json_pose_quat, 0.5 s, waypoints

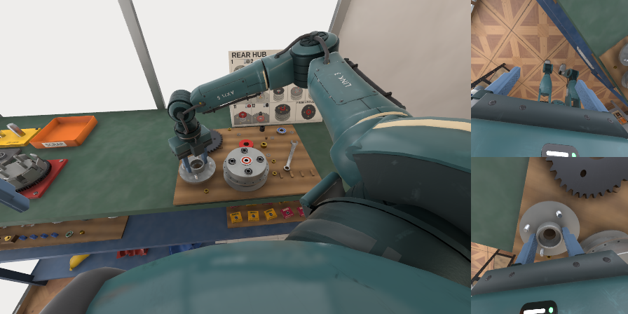R 466 -180 54, 0 0 -100, 2 -100 0, 49. L 377 177 261, 0 0 -100, 0 -100 0, 110. Base. Head -38 47. Camera 92 -49 484, 54 -42 -73, -61 -79 0
{"right": {"position": [0.466, -0.180, 0.054], "rotation": [0.000, 1.000, 0.011, -0.001], "gripper": 0.049}, "left": {"position": [0.377, 0.177, 0.261], "rotation": [0.000, 1.000, 0.001, 0.000], "gripper": 0.110}, "base": [0.000, 0.000, 0.000], "head": [-0.662, 0.814]}

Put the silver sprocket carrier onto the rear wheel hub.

{"right": {"position": [0.463, -0.183, 0.096], "gripper": 0.039}, "left": {"rotation": [-0.001, 1.000, 0.001, 0.001]}, "head": [-0.659, 0.813]}
